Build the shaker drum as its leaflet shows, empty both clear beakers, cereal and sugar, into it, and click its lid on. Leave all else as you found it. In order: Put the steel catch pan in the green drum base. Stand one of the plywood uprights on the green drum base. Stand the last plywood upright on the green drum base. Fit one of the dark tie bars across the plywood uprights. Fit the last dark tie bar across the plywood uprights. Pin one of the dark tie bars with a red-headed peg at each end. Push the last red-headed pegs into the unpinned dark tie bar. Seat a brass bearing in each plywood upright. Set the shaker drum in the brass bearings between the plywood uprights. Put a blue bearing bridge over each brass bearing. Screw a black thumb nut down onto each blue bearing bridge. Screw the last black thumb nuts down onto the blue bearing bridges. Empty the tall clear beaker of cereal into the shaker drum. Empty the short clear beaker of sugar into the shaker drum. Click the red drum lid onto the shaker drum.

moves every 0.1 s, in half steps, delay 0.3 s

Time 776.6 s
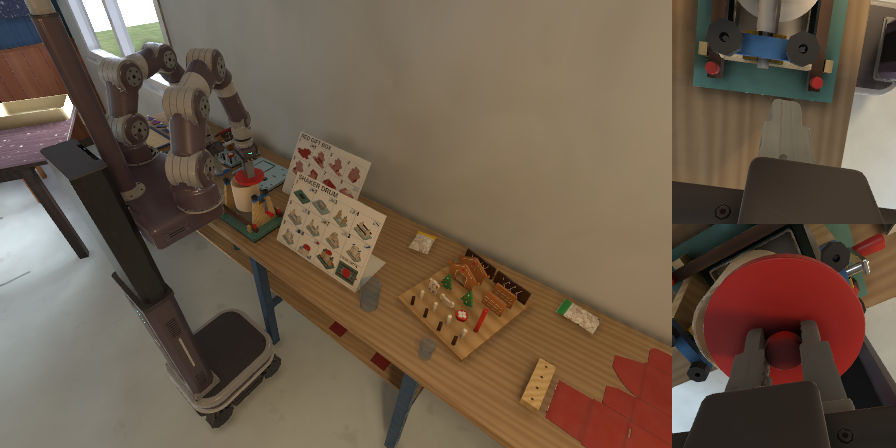C541 R413691542499600499556500417026e409576505 L376705565531591474434501425000e351588561

hold
hold
R493502501505500506500
R485506504508500512500
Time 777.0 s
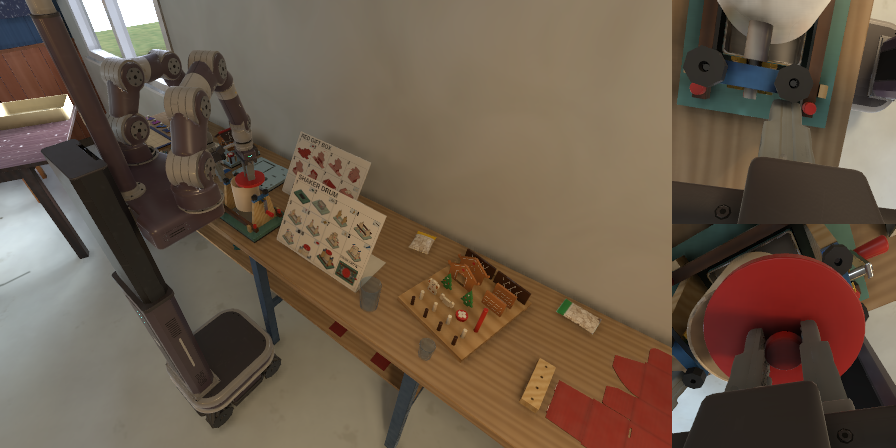C541 R414692542499600499557500418026e409576505 L379709562532591472435500424000e353590561

R481510506511500517500
R478510505514500517500
R481506508513500512500
R484502509506500508500
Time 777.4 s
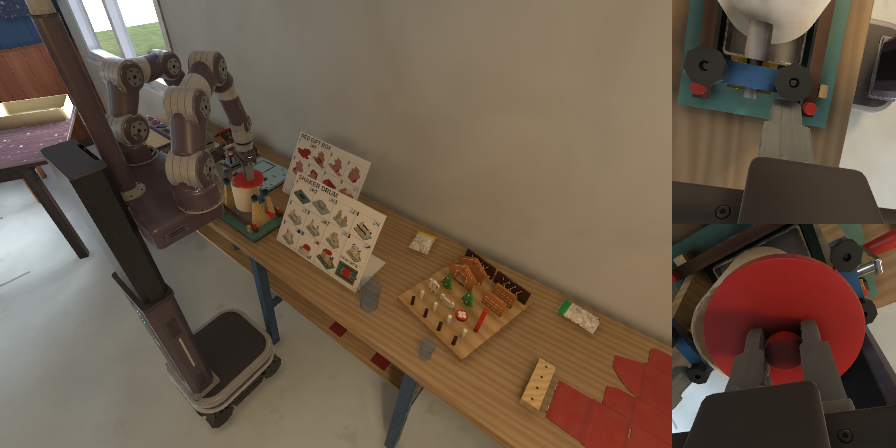C541 R412693543494600503557506418026e411577505 L379709562532591473435500424000e353590560

R485502507
R485500510501500502500
R487500509
R490500506499500498500
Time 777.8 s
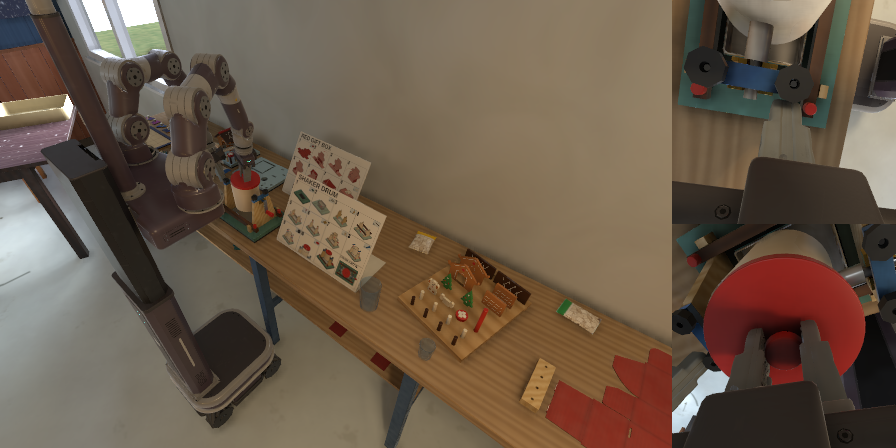C541 R408694545486599510556516419026e411579505 L379709562532591473435500424000e353590560

R493502504495500494500
R494506502491500489500
R494508502491500487500
R494508502492500488500
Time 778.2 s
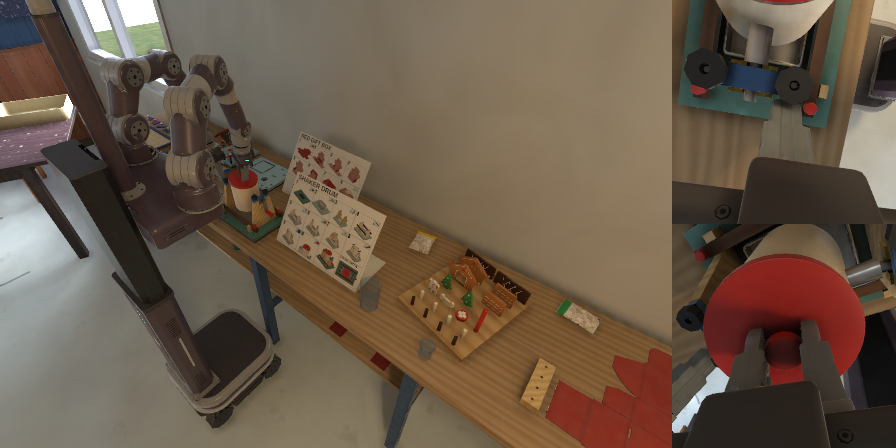C541 R405695547487599508556514418026e408579507 L379709562532591473435500424000e353590560

R497506503495500491500
R497506500496500495500
R499508498
R499510498
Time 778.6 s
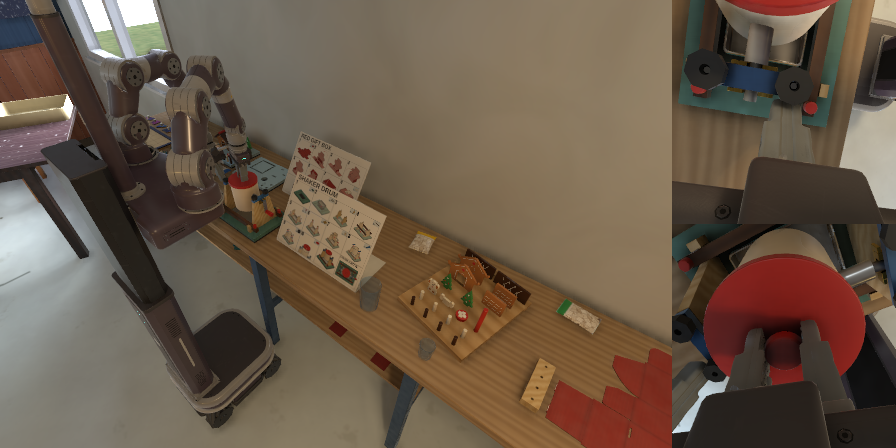C541 R405697547496600501557503418026e405581510 L379709562532591473435500424000e353590560

R499508496
hold
hold
hold
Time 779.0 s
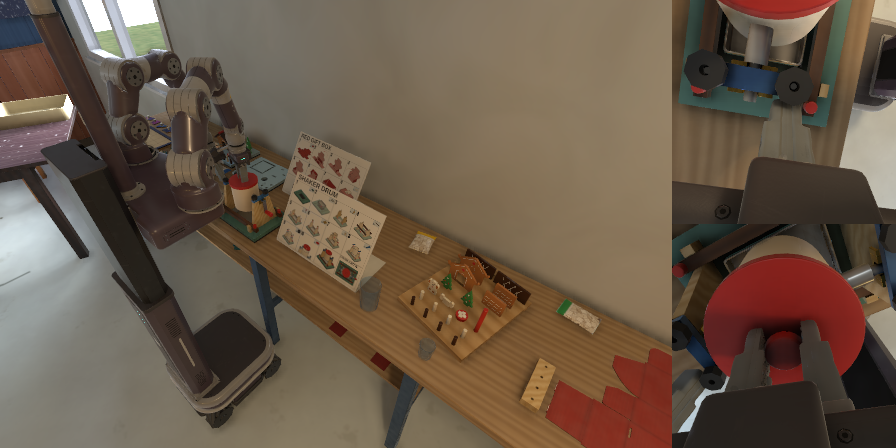C541 R405698548499600499557500418026e404582511 L379709562532591473435500424000e353590561

hold
R497510497
R497514497
R497516497
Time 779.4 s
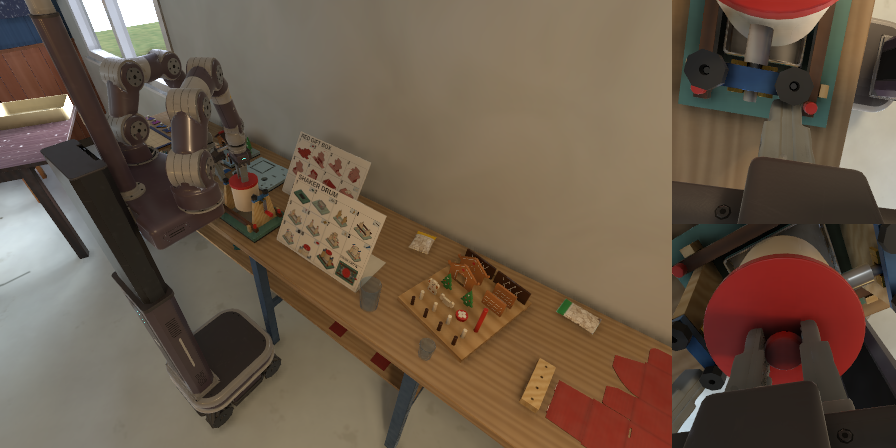C541 R405698548499600499557500418026e404582511 L379709562532591473435500424000e353590561

R497518497
R496520498
R495522497
R495524497
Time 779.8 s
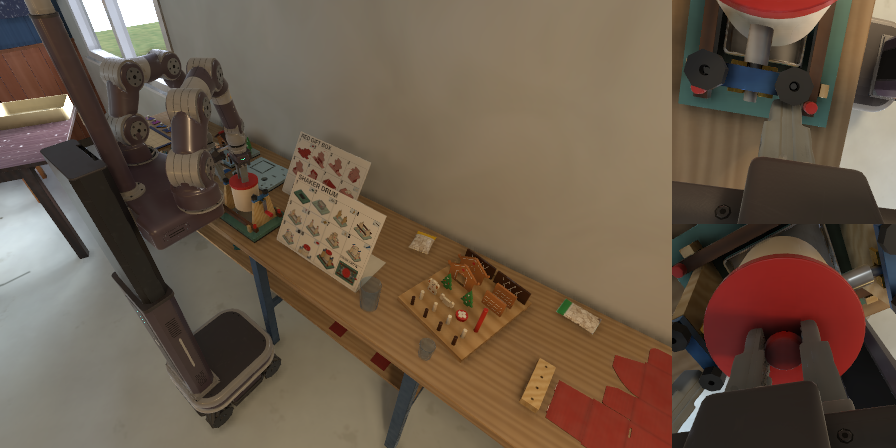C541 R405698548499600499557500418026e405583511 L379709562532591473435500424000e353590561

hold
hold
hold
R497516497
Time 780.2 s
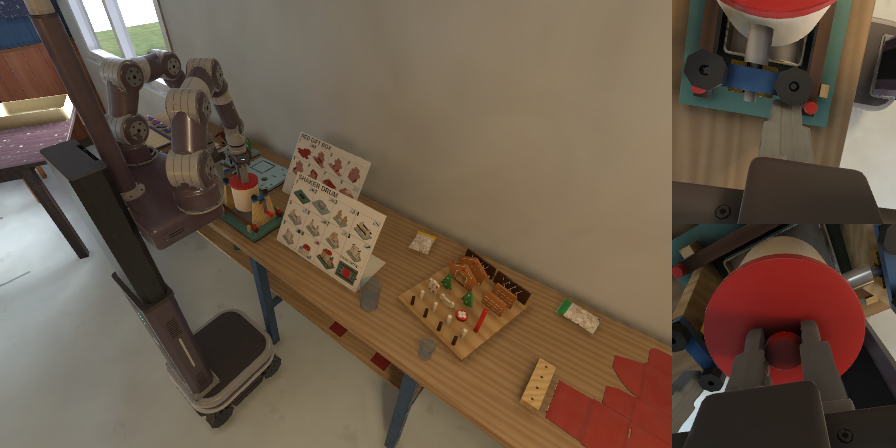C541 R405698548499600499557500418026e404583511 L379709562532591473435500424000e353590561

R499510496
R499504496
R499498496
R499496496
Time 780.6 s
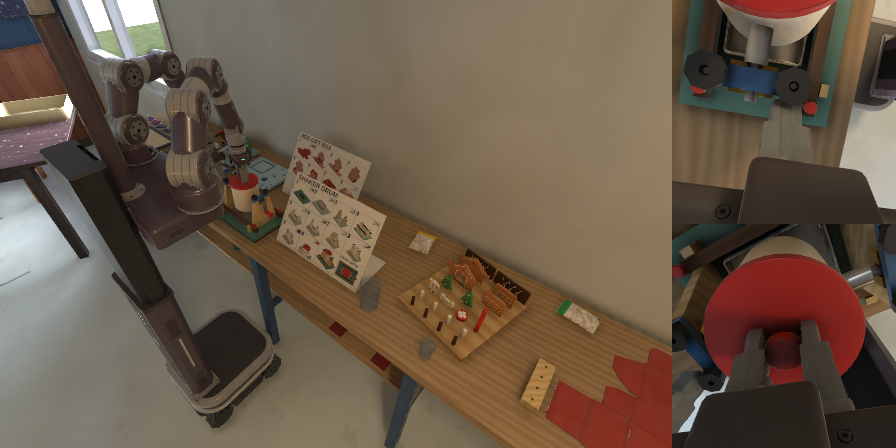C541 R405698548499600499557500418026e405583511 L379709562532591473435500424000e353590561

hold
R499494496
hold
R499494496
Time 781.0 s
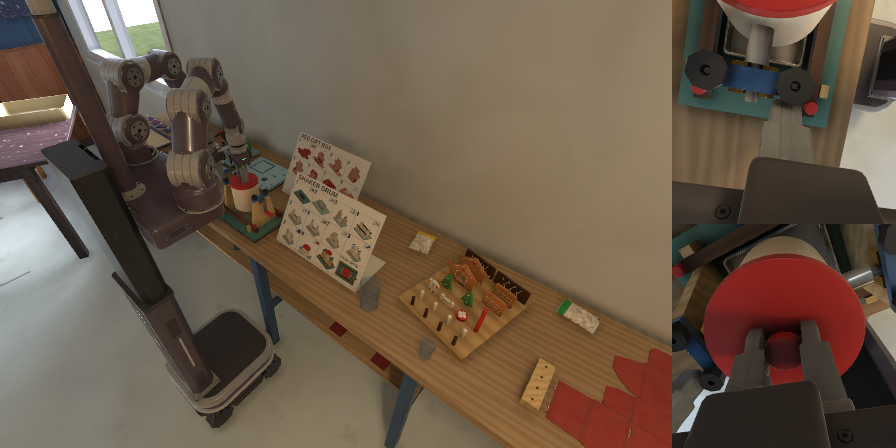C541 R405698548499600499557500418026e405582511 L379709562532591473435500424000e353590560

hold
hold
R500498497500500500500
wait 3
R500498497
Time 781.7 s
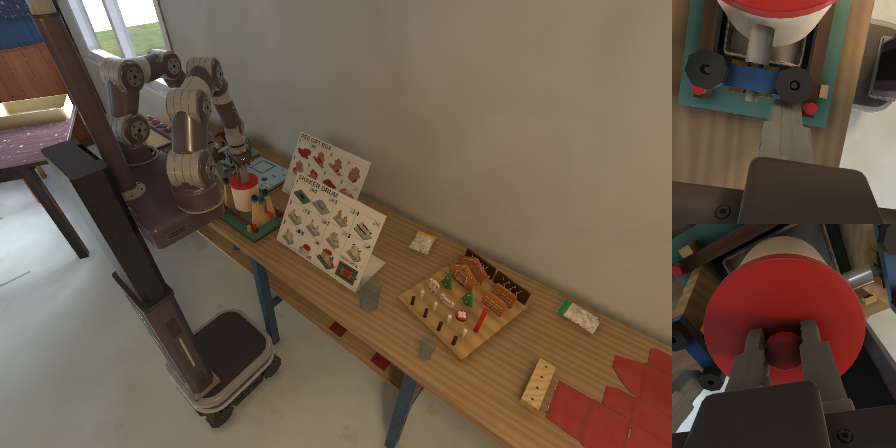C541 R405698547499600499557500418026e404582511 L379709562532591473435500424000e353590560

hold
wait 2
R500498497500500500520
hold
hold
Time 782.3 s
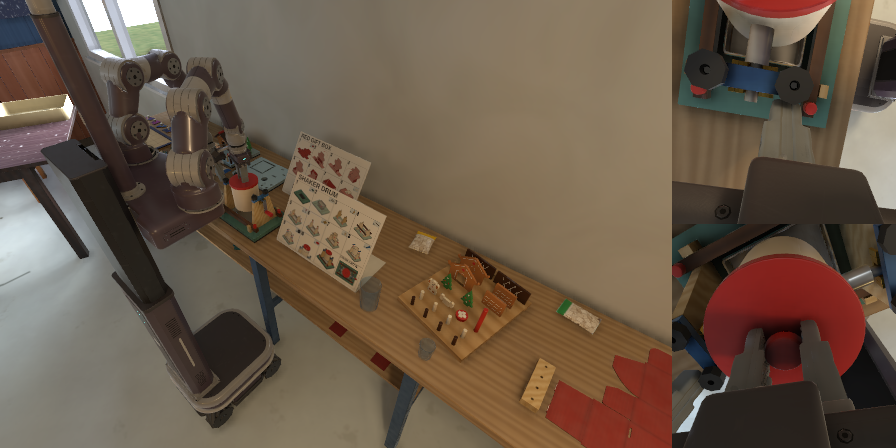C541 R405698547499600499557500418026e405582511 L379709562532591473435500424000e353590560

hold
hold
hold
hold
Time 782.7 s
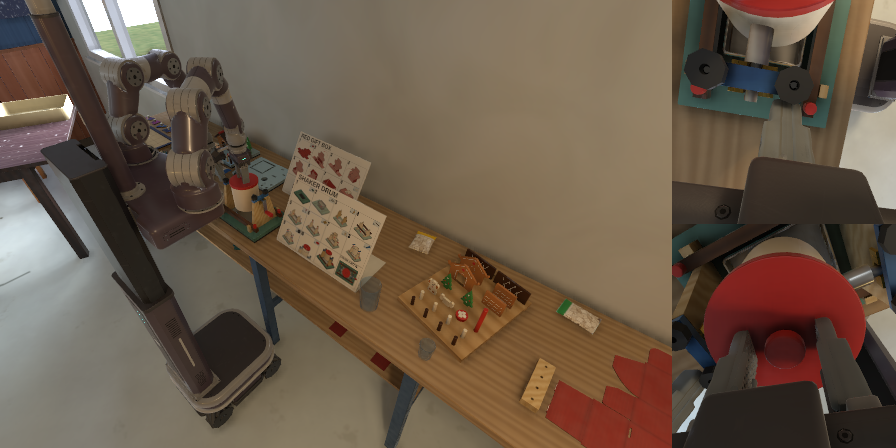C541 R405698547499600499557500418046e405582511 L379709562532591473435500424000e353590560

R500494497 L499496498
R499474496 L491490505
R502452493500502500513 L483480511500500500526
R515434474 L472462513
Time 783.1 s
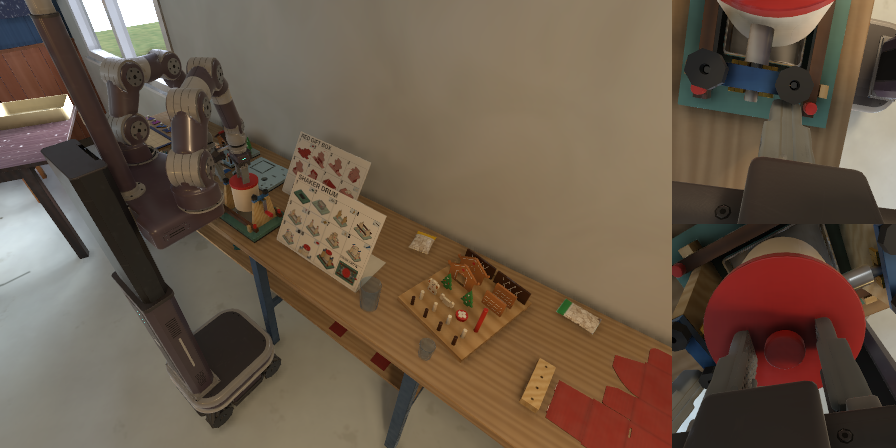C541 R405698547499600499557500418046e405582511 L379709562532591473435500424000e353590560

R529426454500500500517 L462448511500500500540
R537434442 L464444501500500500539
R539448438500500500505 L474450494500502500540
R531464450 L481462493
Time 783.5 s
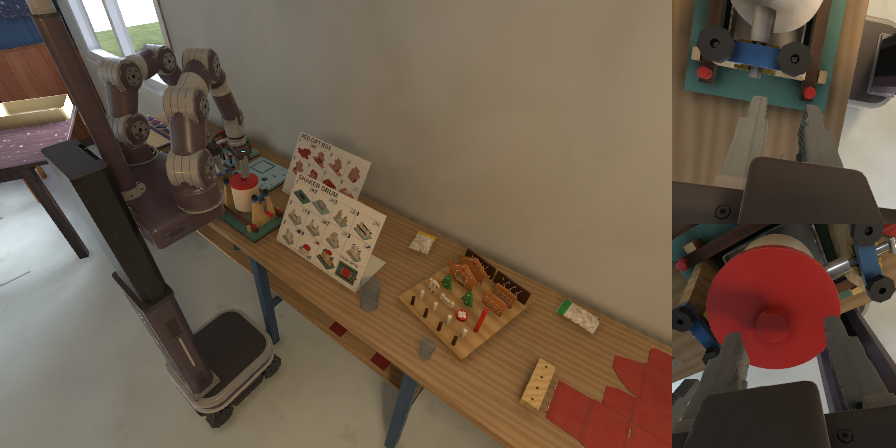C541 R408685543499600499557500418075e406571502 L373702565532591473435500424040e347584560

R520478468 L488476495
R510490484 L493488498
hold
hold
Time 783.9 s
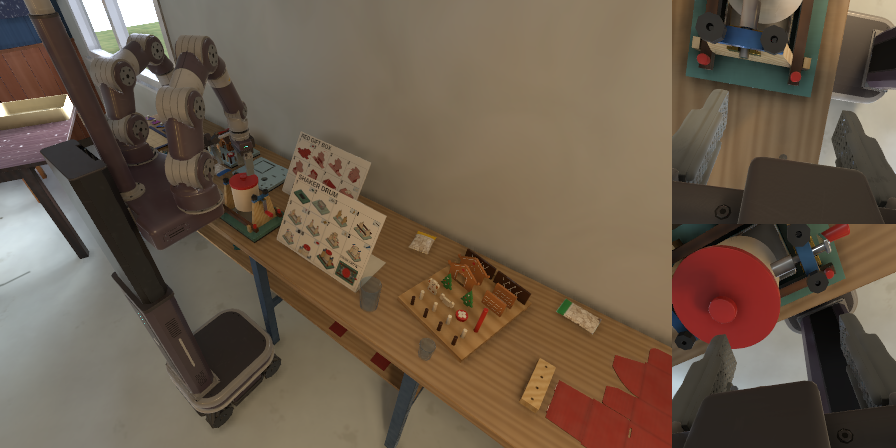C541 R415676533499600500557501418080e409564492 L368693564532591473435500424080e343577556

hold
hold
hold
hold
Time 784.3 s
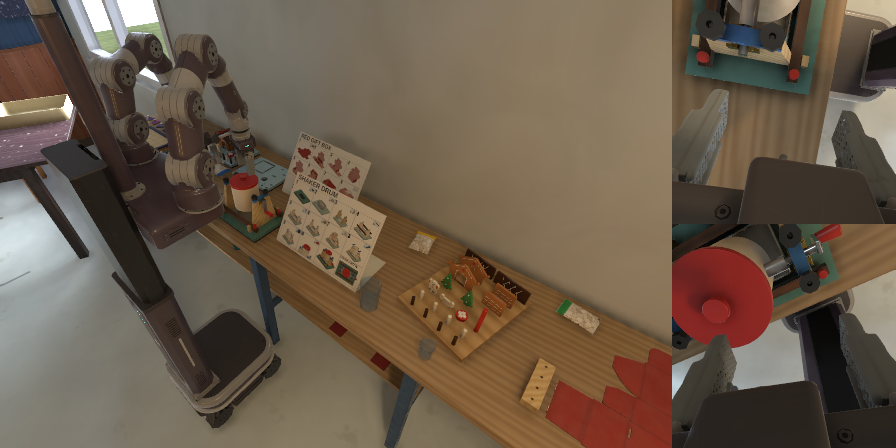C541 R415676532499600499557500418080e409563492 L368693565532591472435500424080e343576556

hold
hold
hold
hold
hold
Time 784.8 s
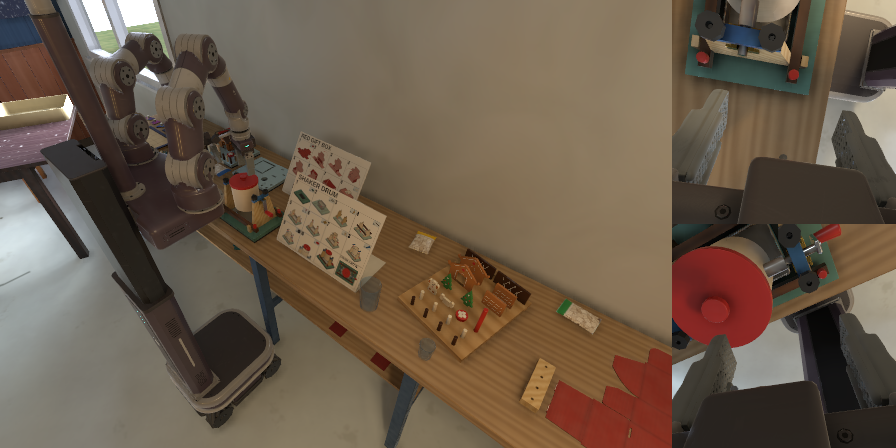C541 R415676532499600499557500418080e409563492 L368693565532591472435500424080e343576556

hold
hold
R500498497
hold
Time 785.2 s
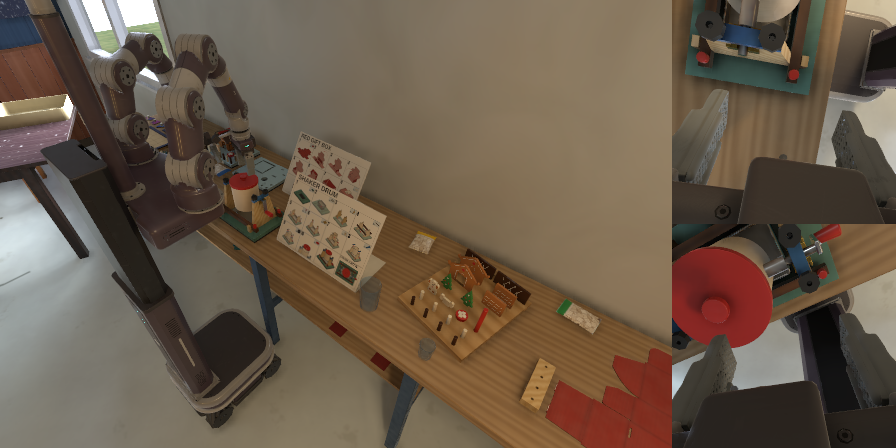C541 R415676532499600499557500418080e409563492 L368693565532591472435500424080e343576556

L500498497
done
